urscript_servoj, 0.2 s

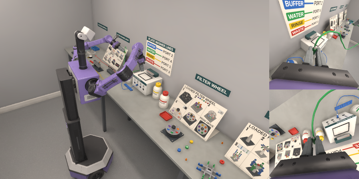R joints 143 37 63 94 85 107 -157, 515 -171 384, 26 -2 -97, 15 99 2, 14. L joints 117 80 82 100 116 62 -54, 567 294 377, 56 -70 -45, -78 -62 -1, 14. Torso joints 781. Base. Camera -255 -1339 1108, 43 71 -56, 87 -49 5
servoj([2.4988, 0.6539, 1.1060, 1.6398, 1.4805, 1.8603, -2.7366]) # right
rq_move(216) # right
servoj([2.0371, 1.3945, 1.4310, 1.7459, 2.0214, 1.0778, -0.9468]) # left
rq_move(216) # left
set_torso([0.781])
set_base([0.000, 0.000, 0.0000])

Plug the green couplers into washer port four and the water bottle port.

servoj([2.3925, 0.5828, 1.1603, 1.6316, 1.4598, 1.6738, -2.7487]) # right
rq_move(255) # right
servoj([1.9490, 1.3496, 1.4021, 1.7057, 2.1094, 0.8616, -0.9366]) # left
rq_move(255) # left
set_base([0.000, 0.000, 0.0004])
